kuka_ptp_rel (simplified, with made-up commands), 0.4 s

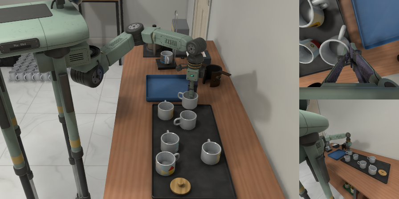R joints -34 100 82 104 78 95 153, 688 -156 890, 1 0 -100, 70 71 1, 4. Torso joints 611. Base. Camera -27 -1161 1674, 36 74 -56, 90 -43 1

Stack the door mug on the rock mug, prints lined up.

PTP_REL {A1 -4.76, A2 4.57, A3 -5.55, A4 -1.31, A5 -5.55, A6 4.36, A7 -5.75}
GRIP(0.0)
